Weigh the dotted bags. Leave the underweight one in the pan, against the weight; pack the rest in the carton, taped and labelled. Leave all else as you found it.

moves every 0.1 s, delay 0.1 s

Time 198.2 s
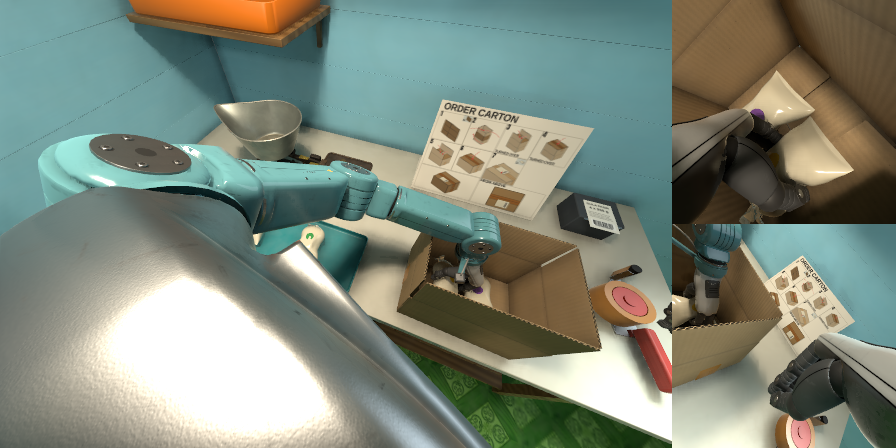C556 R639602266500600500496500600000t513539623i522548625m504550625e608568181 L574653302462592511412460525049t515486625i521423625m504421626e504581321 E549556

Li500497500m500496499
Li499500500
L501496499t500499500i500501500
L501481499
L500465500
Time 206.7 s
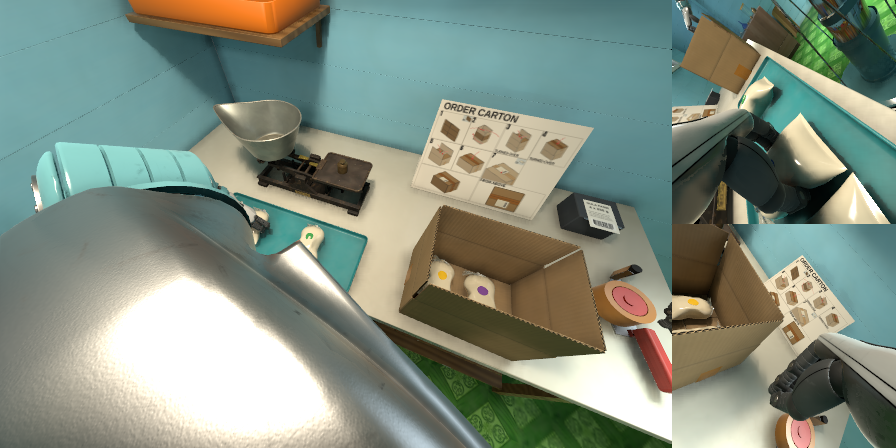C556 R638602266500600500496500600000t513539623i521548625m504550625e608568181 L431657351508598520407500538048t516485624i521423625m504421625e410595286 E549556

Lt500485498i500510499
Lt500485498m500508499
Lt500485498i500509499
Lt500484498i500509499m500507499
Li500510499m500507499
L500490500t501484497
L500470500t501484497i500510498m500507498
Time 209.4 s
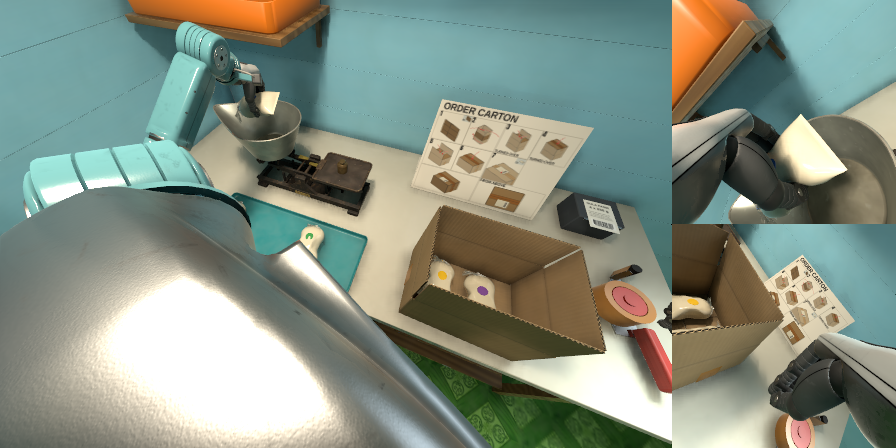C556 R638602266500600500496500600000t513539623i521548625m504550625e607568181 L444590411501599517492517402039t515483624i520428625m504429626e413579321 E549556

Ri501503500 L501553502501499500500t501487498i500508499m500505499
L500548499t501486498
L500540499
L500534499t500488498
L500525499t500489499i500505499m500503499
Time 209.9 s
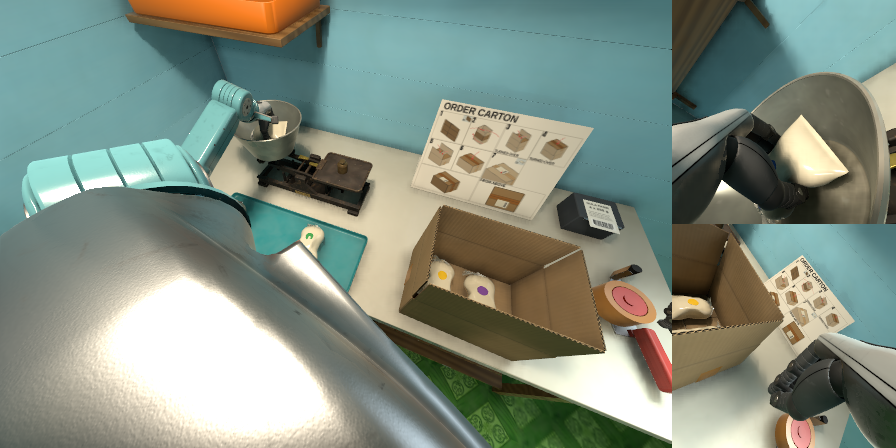C556 R638602266500600500496500600000t513539623i522548625m504550625e608568181 L444613414501598517496517402039t515482625i520429626m504429626e417588316 E549556

L500512499t500497500i500498500m500497500
Lt500506500i501490500m500489500
Lt500509500i501488500m500487500
L500500500t500507499i501490499m500489499
Lt500505499i500493499
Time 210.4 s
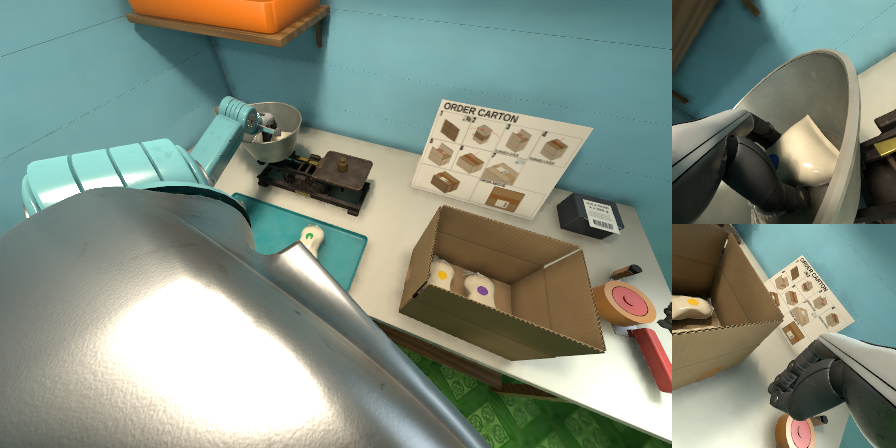C556 R639602266500600500496500600000t513539623i522548625m504550625e608568181 L444622414501598517496517402054t515488625i521419626m504418626e418590314 E549556

Li500496499m500499499
Lt500501500i500499500m500501500
L500495500t500502500m500499500
L500484500
L500476500m500499500
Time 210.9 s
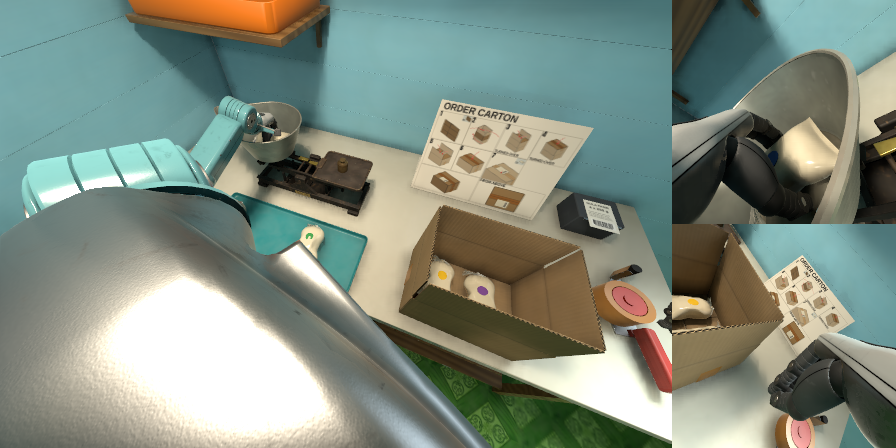C556 R638602266500600500496500600000t513539623i522548625m504550625e608568181 L444621414501598517496517402065t515493624i521412625m504414625e418590314 E549556

L500474500
L500479500
L500489500
Ri500502500
hold
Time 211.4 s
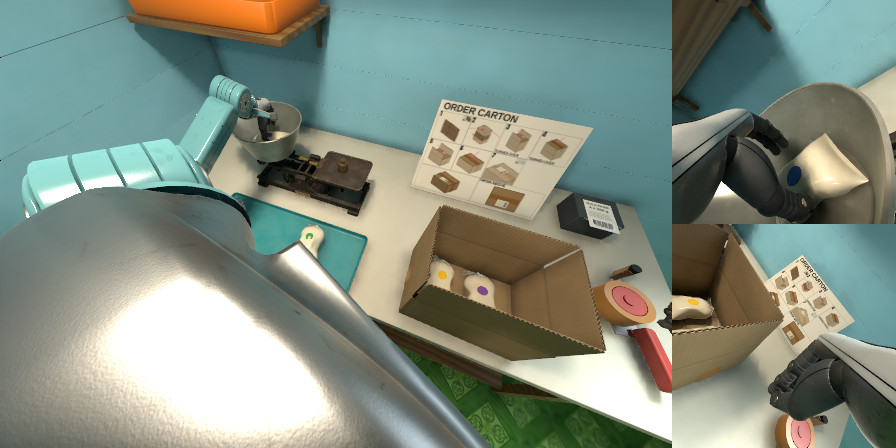C556 R638602266500600500496500600000t513539623i522548625m504550625e608568181 L444610414501598518496518402067t515494624i521413625m504413625e417587317 E549556

hold
hold
hold
hold
hold
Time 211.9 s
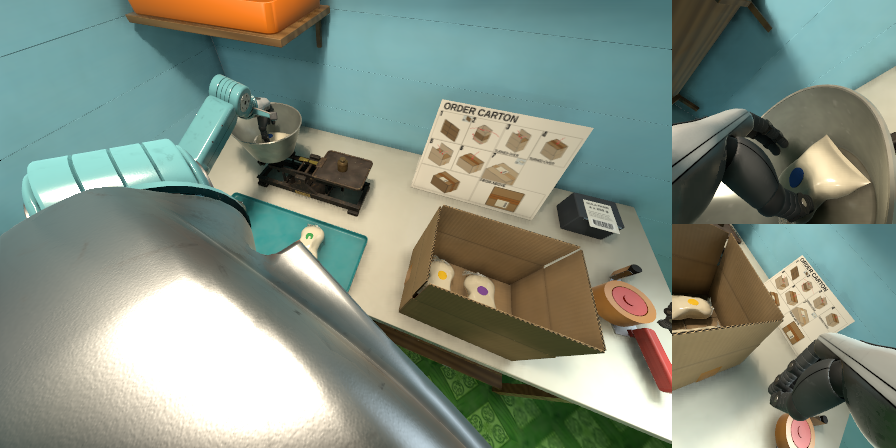C556 R638602266500600500496500600000t513539623i522548625m504550625e608568181 L444610414501598517496517402067t515494624i521413625m504413625e417587317 E549556

hold
Ri500503500
hold
hold
L500513500e499502497
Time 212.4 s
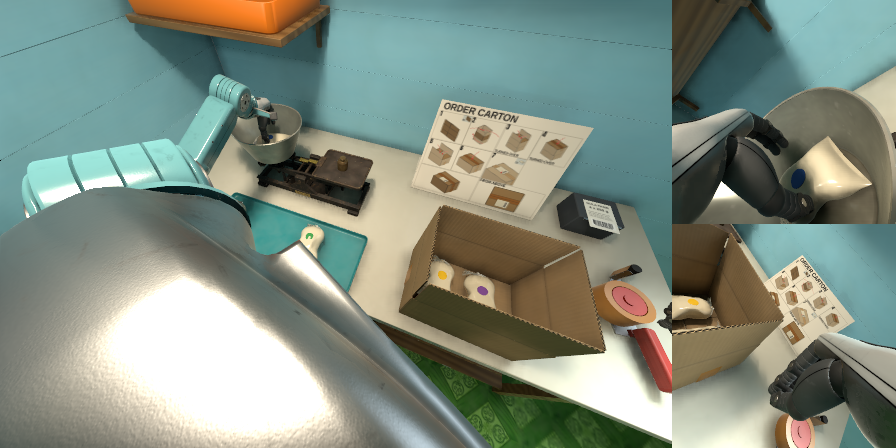C556 R638602266500600500496500600000t513539623i521548625m504550625e608568181 L444610414501598517496517402067t515494624i521413625m504413625e417587317 E549556

L500526500
L500532500
Ri501503500 L500530500
L500519499
hold
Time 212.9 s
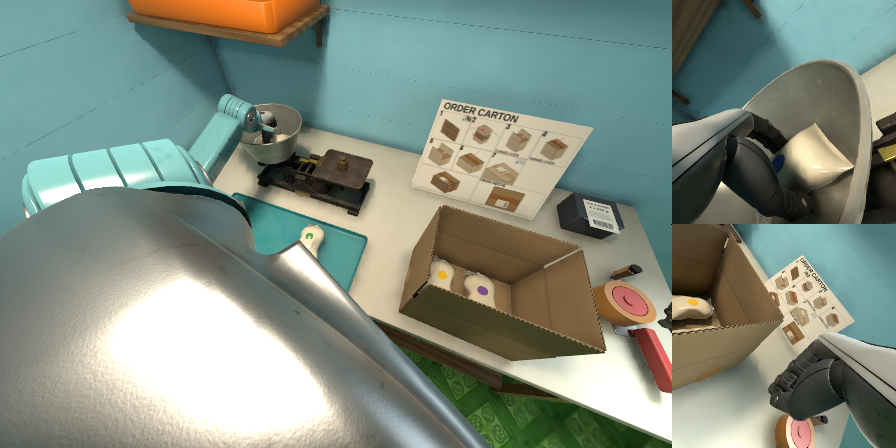C556 R638602266500600500496500600000t513539623i521548625m504550625e608568181 L444620414501598518496518402067t515494624i521412625m504412625e418590314 E549556

hold
Lt500495500i500504500m500503500
Lt500490500i500510500m500508500
Lt500486500i500513500m500512500
Lt500488500i500513500m500512500
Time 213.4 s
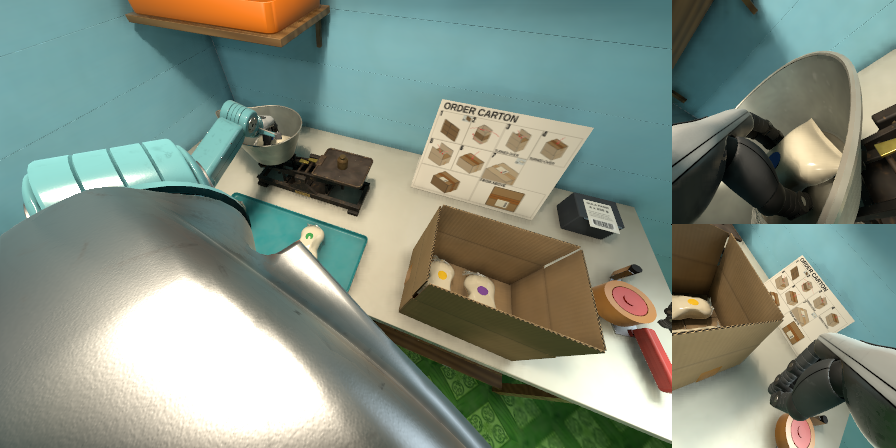C556 R638602266500600500496500600000t513539623i522548625m504550625e608568181 L444624414501598517496517402060t515490624i521415625m504415625e418590314 E549556

L500500500t500498500i500501500m500501500
Lt500492499i499505499m500502499
Lt501485498i499509499m500504499
Lt501482498i500512499m500507499
Li500510499m500506499
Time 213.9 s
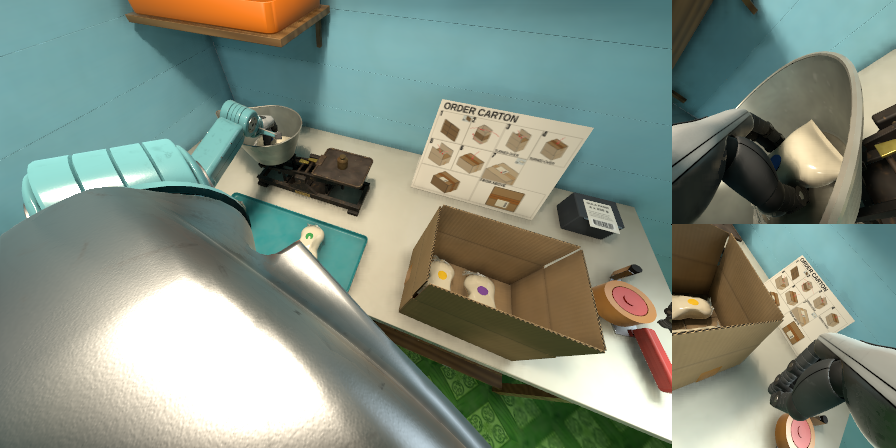C556 R638602266500600500496500600000t513539623i522548625m504550625e608568181 L444624414501598517496517402048t515484624i521422625m504421625e418590314 E549556

Lt501484498i500510499m500506499
Lm500507499
Lt501485497i500510498
Lt501484497m500507499
Li500510498
hold
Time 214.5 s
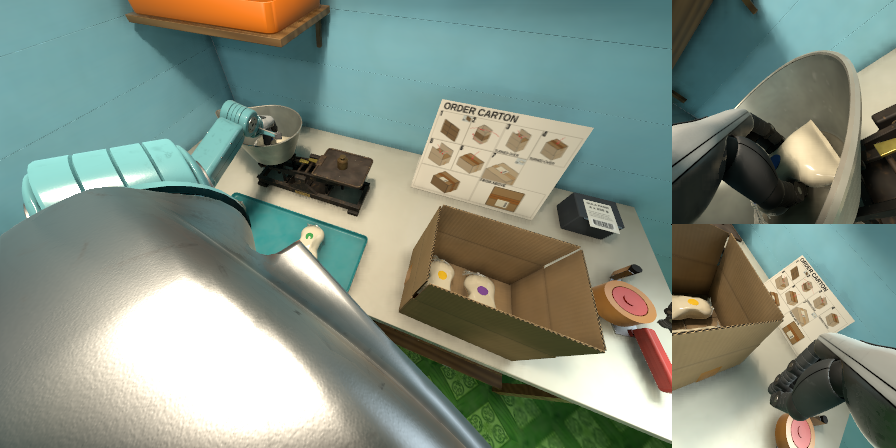C556 R638602266500600500496500600000t513539623i522548625m504550625e608568181 L444624414501598517496517402038t515480624i521428625m504425625e418590314 E549556

hold
L500477500t501484497m500506499
L500455500
L500444501
L500444500t502483497i499509499
Ri500502500 L502443499500501500500t502484497
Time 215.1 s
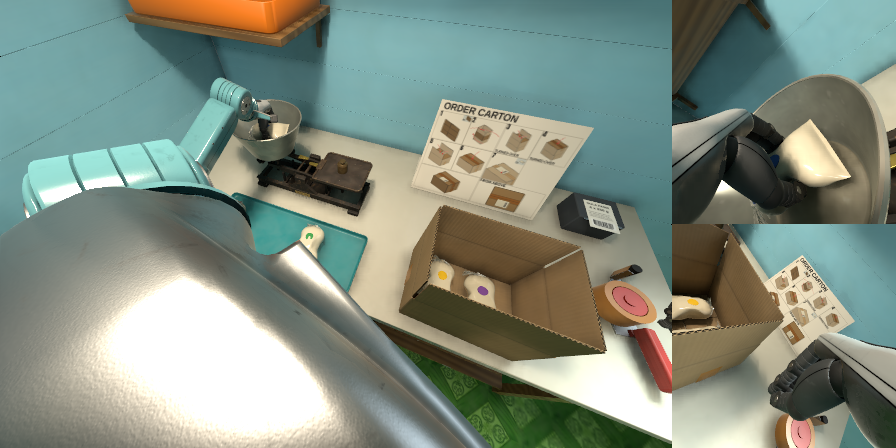C556 R638602266500600500496500600000t513539623i522548625m504550625e608568181 L444609414501598518496518402037t515479624i521429625m505426625e416586317 E549556

L506446496500503500500m500506499
L520458484500509500500t501485497i500508498
L535472471500517499500t501487498e495495500
L545486463501523499500t501488498i500506499m500505499
L549496459501525500500t501489498
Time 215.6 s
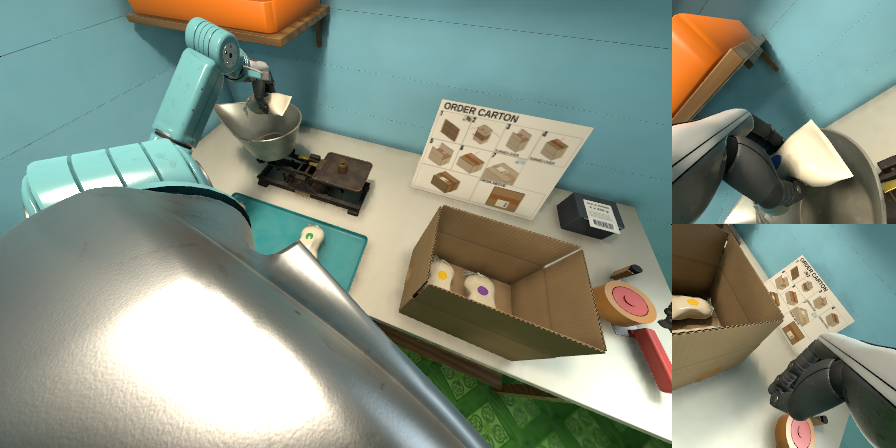C556 R638602266500600500496500600000t513539623i521548625m504550625e608568181 L453584407503598518482518403036t515479624i521429625m505427625e413578322 E549556

Ri501503500 L551501458500525500500t501489498i500505499
L552502457499524499500m500504499
L552502456498521500500t501490498i500505499
L551502456497518502500t501489498
L550502455496514503500t501488498i500506499
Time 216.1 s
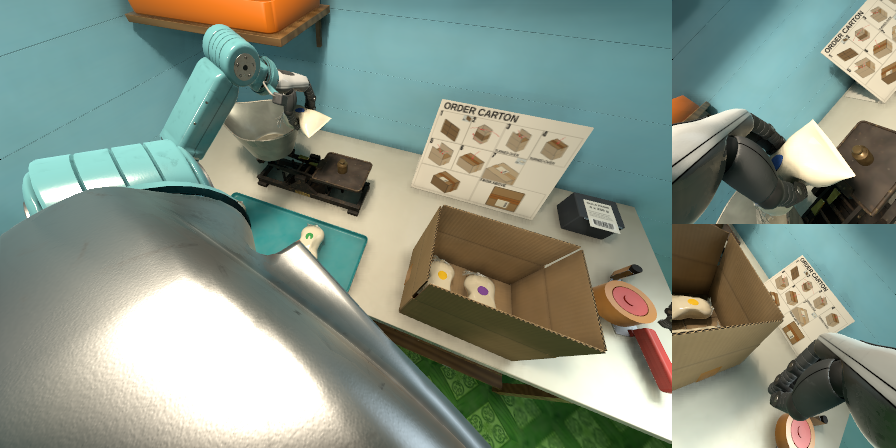C556 R638602266500600500496500600000t513539623i522548625m504550625e608568181 L480584384510598515443518420039t515481625i521428625m505427625e414581320 E549556

L550503454494510504500t501486498i500507499m500505499
L547503456493507505500t501485498i500508499
L542503459493505505500
L539503462493503505500e533487528
L538504463493503506500t501488498i500507499e550507522
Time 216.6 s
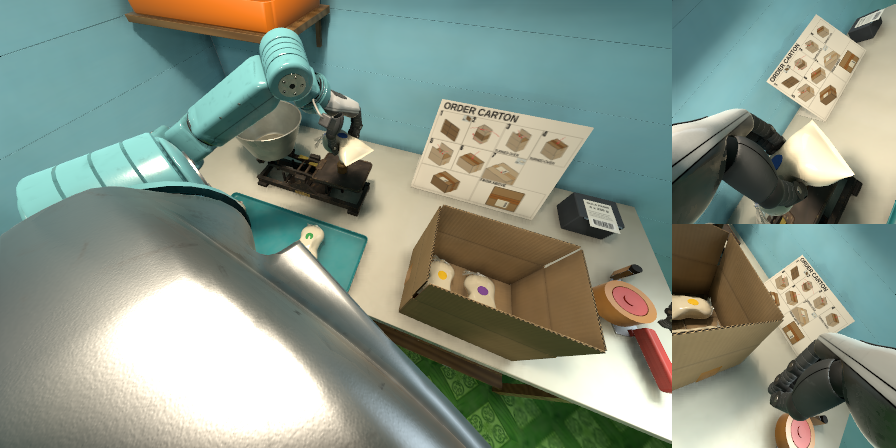C556 R638602266500600500496500600000t513539623i522548625m504550625e608568181 L505585360503600505428505430038t515480625i521428626m505427626e421571334 E549556

L541503461494504506500t501489498i500506499e561515518
L545502457494504506500t501490498i500505499m500504499e564505518
L548502454493504507500t501491498e565491518
L549502454493505507500i500505499e565484513
L549503455493506506500i500506499e563481507
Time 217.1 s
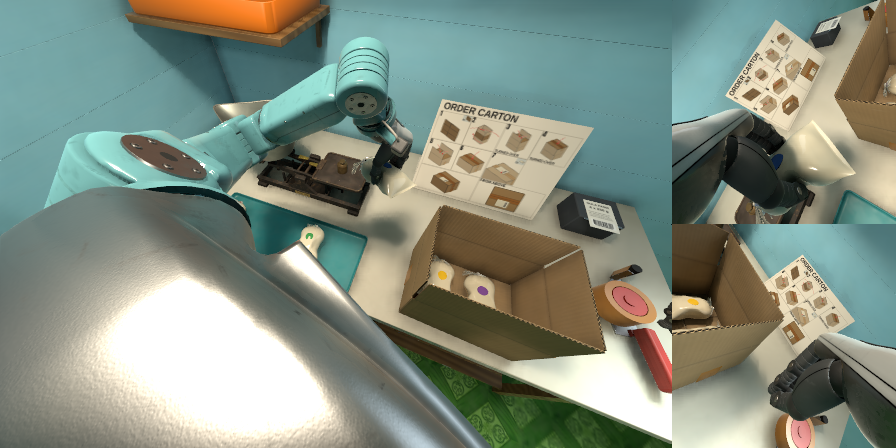C556 R638602266500600500496500600000t513539623i522548625m504550625e607568181 L527588337490599493425488435040t515481625i521427626m505427626e453572344 E549556

L550503458494507505500t501486498i500508499m500505499e559476503
L552503461495509504500t501484497i500509498e557474498
L554502465497512503500e556482489
L556502468498514502500e554491481
Ri500502500 L556502469498515502500t501487498
